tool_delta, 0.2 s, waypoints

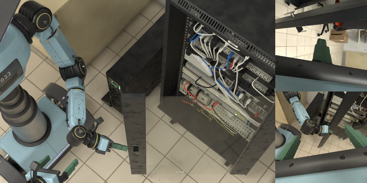R -297 1532 431, 41 51 75, 89 -39 -22, 110. L -93 1821 565, 88 46 -10, 36 -80 -49, 0. Camera 2543, -2 91 41, 100 2 0

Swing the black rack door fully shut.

R500500500 L503507514510514494500
